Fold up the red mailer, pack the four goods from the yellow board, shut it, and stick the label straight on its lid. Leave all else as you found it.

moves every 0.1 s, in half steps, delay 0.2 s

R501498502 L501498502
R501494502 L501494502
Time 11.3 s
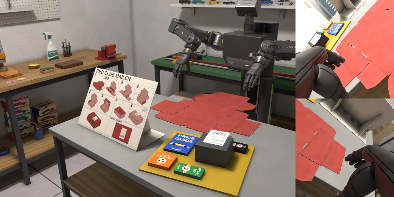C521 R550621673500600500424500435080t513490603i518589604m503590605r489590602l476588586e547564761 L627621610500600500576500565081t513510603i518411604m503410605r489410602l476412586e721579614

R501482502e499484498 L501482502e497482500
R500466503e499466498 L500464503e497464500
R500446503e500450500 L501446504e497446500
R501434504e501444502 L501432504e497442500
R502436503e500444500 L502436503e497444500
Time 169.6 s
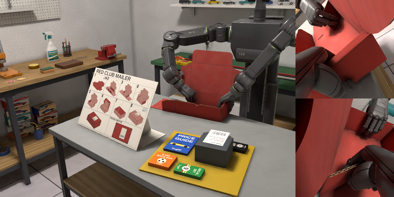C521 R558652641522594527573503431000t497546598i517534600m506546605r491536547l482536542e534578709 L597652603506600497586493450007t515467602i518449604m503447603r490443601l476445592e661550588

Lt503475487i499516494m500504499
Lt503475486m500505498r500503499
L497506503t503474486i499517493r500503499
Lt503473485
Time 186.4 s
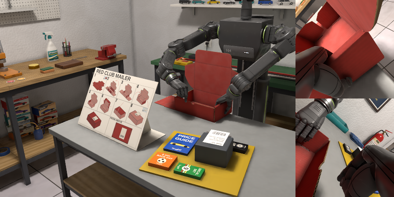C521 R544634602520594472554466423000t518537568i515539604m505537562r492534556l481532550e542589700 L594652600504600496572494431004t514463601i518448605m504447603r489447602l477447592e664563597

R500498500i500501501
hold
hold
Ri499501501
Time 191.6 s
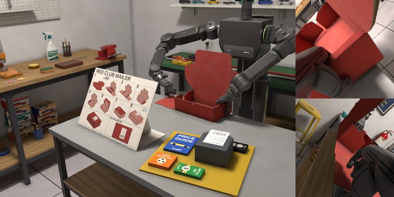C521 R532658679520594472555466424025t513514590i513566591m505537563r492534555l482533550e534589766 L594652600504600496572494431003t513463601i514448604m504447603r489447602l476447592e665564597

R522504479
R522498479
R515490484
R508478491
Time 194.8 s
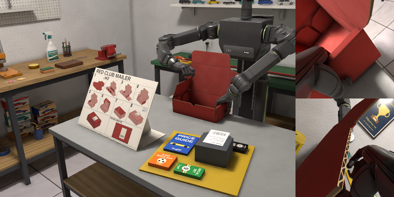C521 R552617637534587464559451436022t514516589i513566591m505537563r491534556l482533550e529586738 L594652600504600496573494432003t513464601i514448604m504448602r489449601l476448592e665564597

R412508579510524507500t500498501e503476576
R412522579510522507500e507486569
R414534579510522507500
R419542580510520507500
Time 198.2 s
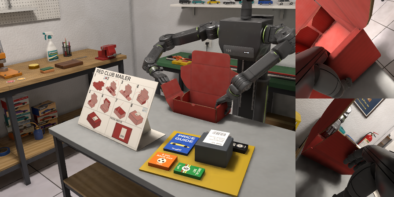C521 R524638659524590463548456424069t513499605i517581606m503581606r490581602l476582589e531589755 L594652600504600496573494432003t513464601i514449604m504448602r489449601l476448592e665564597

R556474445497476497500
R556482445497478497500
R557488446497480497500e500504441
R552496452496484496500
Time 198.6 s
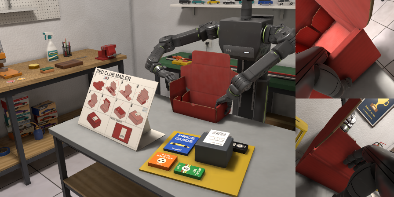C521 R533633650530589465557454432069t513499605i517580606m503581606r490581602l477581589e530590747 L594652600504600496573494432003t513464601i514449604m504448602r489449601l476448592e665564597

R548504457496488496500i500502499
R542516463493492493500i501503499
R538526467493494493500i501505499
R531536472492496490500e520546472
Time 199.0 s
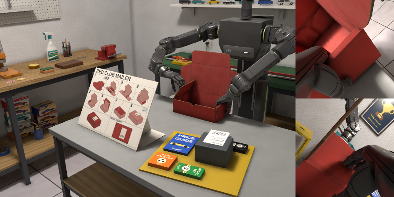C521 R542632642535588467563452439068t513499605i517577606m503581606r490581602l477581589e530591738 L594652600504600496573494432003t513464601i514449604m504448602r489449601l476448592e665564597

R521540474492498490500i500501500m500502500
R513540474494500492500i500499500
R506536476494502495500m500502500
R504526484
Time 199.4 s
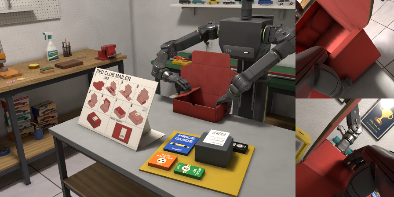C521 R547635637540585464563447443069t513499605i518582605m503579605r490581602l477581589e533598733 L594652600504600495573494432003t513464601i514448604m504448602r489449601l476448592e665564597

hold
R501506496i499499500m500499500
hold
Ri499499501
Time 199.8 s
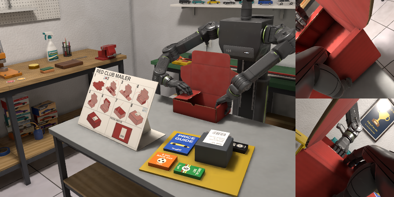C521 R548641634543582461560442445071t513498605i518581605m504582605r490581602l477581589e535602730 L594652600504600495573494432003t513464601i514449604m504448602r489449601l476448592e665564597

R501502499m500499500
R501506499504500504500t500508501i500493501m500497500r500495500l500496502
R501510496509498508500r500494500l500495502
R501514496512498514500i500494500
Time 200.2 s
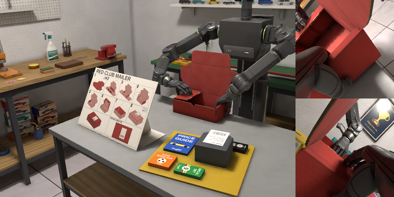C521 R548641634542582461560442445071t513498605i518581606m504582605r490581602l477581589e535602729 L594652600504600496573494432003t513464601i514449604m504448602r489449601l476448592e665564597

R501518496515498516500
R501520499516500518500
R501520499516500518500t499505500r500499500
R501518499516500518500t499505500i500495500m500498500r500498500l500498500
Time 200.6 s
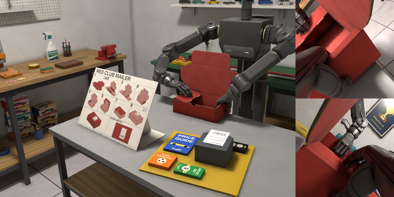C521 R548643633537587467565451442065t513501605i518578605m504579605r490576602l476576591e535600728 L594652600504600495573494432003t513464601i514448604m504448602r489449601l476448592e665564597

R500518500516498518500t500505500
R500518500516498518500i500495500m500497500r500498500l500498500
R500518500515498519500t500505500i500496500m500497500r500497500l500498500
R500518500515498519500i500496500m500497500l500497500
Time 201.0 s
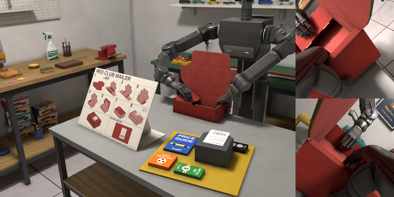C521 R547646634528593476570463438058t513505605i518575605m504578605r490574602l477574591e534597726 L594652600504600496573494432003t513464601i514448604m504448602r489449601l476448592e665564597

R499516501515498519500t500504499i500495500m500497500r500497500l500497500
R499514501515498516500t500504499i500495500m500497500r500497500l500497500
R499510501512498514500t500505499i500495500m500496500r500499500l500497500
R499508501509498511500t500506500i500494500m500496500r500499500l500496500
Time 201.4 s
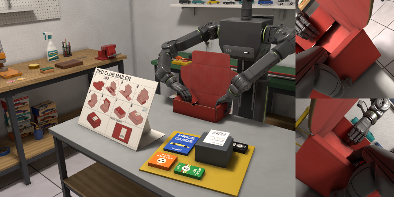C521 R547648634519597483573474437051t513509605i518572605m504574605r490572602l477571591e534595724 L594653600504600496573494432003t513464601i514448604m504448602r489449601l476448592e665564597

Ri500494500m500496500r500499500l500496500
Rt500505500i500494500m500496500l500496500
Rt500506499i500494500m500496500r500499500l500496500
Rt501508499i500493500m500496500r500499500
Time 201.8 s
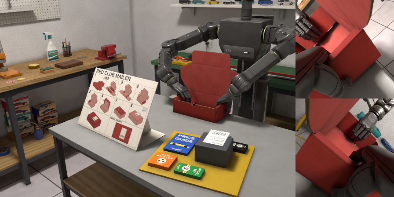C521 R546650635513599489575483436041t513514604i518567605m504569605r490570602l476566591e533593722 L594652600504600496573494432003t513464601i514448604m504448602r489449601l476448592e665564597

Rt501510498i500493499m500496499l500497500
Rt501512498i500493499m500496500r500498500
R503500500501500501500t501514498i500493499m500496500l500497500
R503504500507500507500t501515497i500493499r500498500
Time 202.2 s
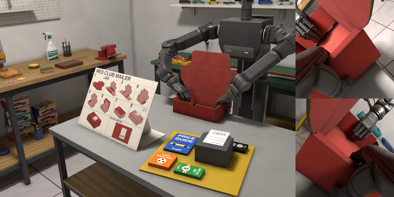C521 R546650635512599489575484436035t513516604i518563605m504564604r490569602l476562591e533593722 L594653600504600496573494432003t513464601i514449604m504448602r489449601l476448592e665564597

R503506500512498514500t501516497i500493499m500496500r500498500l501498500
R503508497517498520500t502517496i500492499m500496499r500498500l501498500
R503510497518498522500t502518495i500492498m500496499r500498500l500497500
R501508499517500520500t502518495i500492498m500496499r500498500
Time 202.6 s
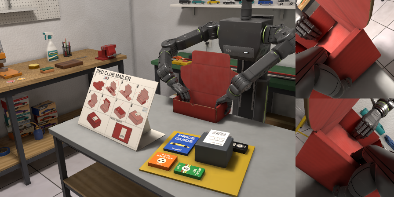C521 R546651635508600494576490436026t513520604i518558605m504560605r490567602l477560591e533591722 L594652600504600495573494432003t513464601i514449604m504448602r489449601l476448592e665564597

R501508501515500516500t502519495r500497500l500497500
R501506501509500511500t502519494i499494499m500497499
R501504501t502519494i499494499m500497500r500497500l500498500
R501504501t502519494i500493499m500497500r500497500l500498500
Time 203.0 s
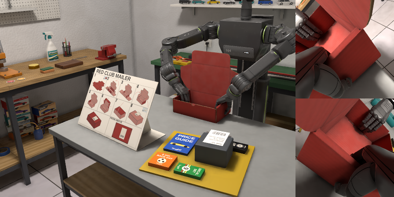C521 R545652636496600503576505436015t513526603i518552603m504556604r490564602l477556591e533588718 L594652600504600495573494432003t513464601i514449604m504448602r489449601l476448592e665564597

R500502500501500501500t502519493i500493498m500497500r500497499l500498500
Rt502520492i500491497m500496499r500497499l500497500
Rt503521492i499490497m500496499r500497500l500497500
Rt503520491i499490497m500496499r500498500
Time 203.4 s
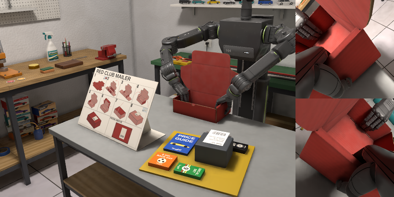C521 R544652637495600504576507436008t513530602i518550604m504552603r490560602l477554591e533587718 L594653600504600495573494432003t513464601i514449604m504448602r489449601l476448592e665564597

R506502497t503522490i500490496m500497499r500498500l500498500
Rt503523489i500488496m500496499r500497500l500498500
Rt503524488i500488495
Rt503525487i499487495m500495498r500497500l500498500
Rt504526486r500497499
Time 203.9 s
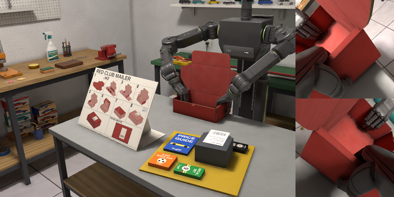C521 R544652637494600505576507436004t513532602i518548604m504549603r490557601l476550591e533587718 L594653600504600495573494432003t513464601i514449604m504448602r489449601l476448592e665564597

Rt504527486i499486494r500497499
Rt504528485m500495498r500497500l501499500
Rt504529484i500485493r500498500l501498500
Rt504530483r500498500
Rt502516493i499492497m500497499r500499500l500499500
Rt499500500i497500500m500500499r500501500l500501500
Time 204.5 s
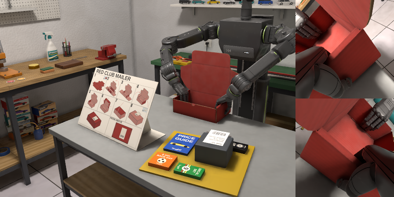C521 R544652637494600505576507436004t513532602i517548604m504549603r490552601l477549592e533587718 L594652600504600495573494432003t513464601i514449604m504448602r489449601l476448592e665564597

Rt500499500i498501500m500501500r500503500
Rt500499500i499502500m500502500r500504500l500503500
Rt500500499i500503500m500503500r500504500l500503500
Rt500499499i500503500m500503500r500503500l499504500
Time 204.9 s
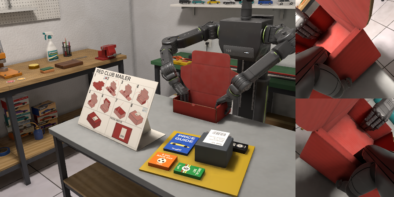C521 R544652637494600505576507436007t512529603i517548604m504549603r490552601l477549592e533587718 L594652600504600496573494432003t513464601i514448604m504448602r489449601l476448592e665564597

Rt500491500i500510500m500511501r500509501l500510500
Rt500487501i501514501m500515502r500509501l500510500
Ri501514500m500515501r500506501l500510500
Rt500495501i501510500m500505501l500506500
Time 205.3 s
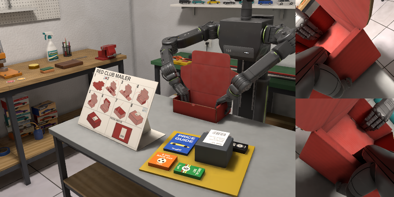C521 R544652636494600505576507436014t512526603i517552604m504553603r490556601l476553592e533587718 L594653600504600496573494432003t513464601i514448604m504448602r489449601l476448592e665564597

Ri501505500m500499501
Ri500498501m500496501
Ri500495500
Ri500495500m500497499
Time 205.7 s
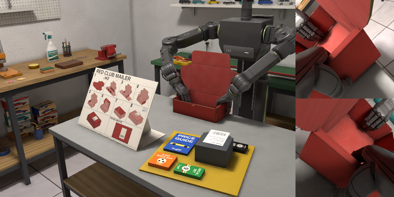C521 R544652636495600505576507436040t512515604i518569605m504566605r490564602l477565592e533587718 L594653600504600496573494432003t513464601i514448604m504448602r489449601l476448592e665564597

Ri500497500
hold
R500488500m499498500
R500466500m499498500
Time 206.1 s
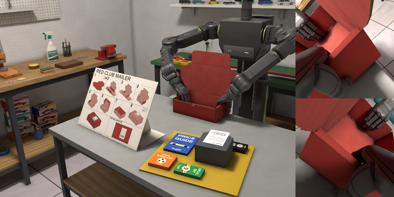C521 R544652636495600505576507436036t512515604i518564605m504564605r490564602l477565592e533587718 L594653600504600496573494432003t513464601i514448604m504448602r489449601l476448592e665564597

R500446500i500499500e492468506
R500436500499500499500m500497500
R499432501495498493500
R496430502488496484500
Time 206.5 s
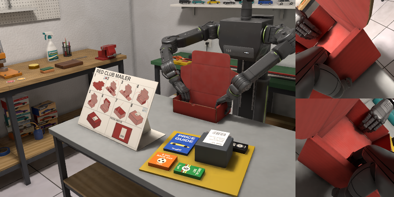C521 R544649636494600505576507436036t512515604i518564605m503564605r490564602l477565592e532585719 L594653600504600496573494432003t513464601i514448604m504448602r489449601l476448592e665564597

R493438507482496478500m501498499
R489454517481498477500
R489472530483502480500
R488484540486506482500m500501500
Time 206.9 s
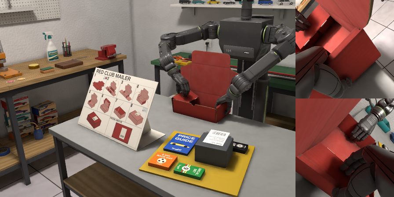C521 R544636636501600499578498437035t512515604i518563605m503562605r490564602l477565592e531582722 L594653600504600496573494432003t513464601i514448604m504448602r489449601l476448592e665564597

R490492537491508486500m500502500
R494496524
R496500510498502496500
hold
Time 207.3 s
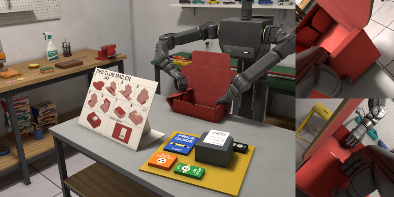C521 R543632642511599490575485436035t512515604i518563605m504562605r490564602l477565592e529584731 L594652600504600496573494432003t513464601i514448604m504448602r489449601l476448592e665564597

hold
R501500499
R501502499
R500514500
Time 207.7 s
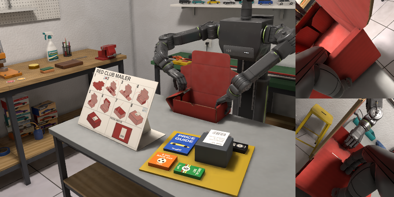C521 R542632643513598489574483435035t512515604i518563605m504563605r490564602l477565592e529584733 L594653600504600496573494432003t513464601i514448604m504448602r489449601l476448592e665564597

R500526503
R500534503e503510497
R501534501e503510494
R500532500e502508491
